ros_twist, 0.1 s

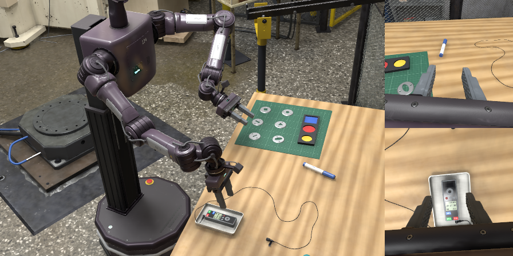R 689 -359 120, 24 1 -97, 5 -100 0, 54. L 595 41 168, 93 -10 -35, -13 -99 -4, 42. Camera 1228 -1411 1296, -42 69 -59, 87 48 -7

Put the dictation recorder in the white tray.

right_twist: {linear: {x: -0.002, y: 0.001, z: 0.013}, angular: {x: 0.00, y: 0.00, z: 0.00}}
right_gripper: {position: 0.054}
left_twist: {linear: {x: -0.001, y: 0.003, z: 0.000}, angular: {x: 0.00, y: 0.00, z: 0.00}}
left_gripper: {position: 0.042}
